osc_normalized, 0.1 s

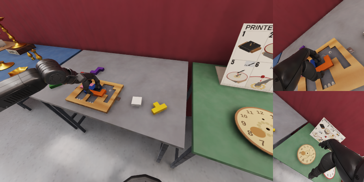R 366 -344 1094, 0 0 -100, 100 0 0, 96, tips 15 -12 123, 21 106 124, 4 106 125, -13 107 122, -28 104 102. L 499 390 808, 0 -3 -100, -100 3 0, 37, tips 14 -21 125, 24 -73 126, 6 -73 126, -10 -40 66, -21 -39 59. Base. Head 17 33. Camera 203 27 1198, 64 25 -73, 29 -95 -7

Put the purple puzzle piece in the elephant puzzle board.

[0.000, 0.000, 0.000, 0.000, 0.000, 0.000, -1.00, 0.000, 0.000, 0.000, 0.000, 0.000, 0.000, 0.000, 0.000, 0.000, 0.000, 0.000, 0.000, 0.000, 0.000, 0.000, 0.133, 0.058, 0.029, 0.006, 0.001, 0.000, 0.22, 0.000, 0.000, 0.000, 0.000, 0.000, 0.000, 0.000, 0.000, 0.000, 0.000, 0.000, 0.000, 0.000, 0.000, 0.000, 0.000, 0.000, 0.000, 0.000, 0.000]
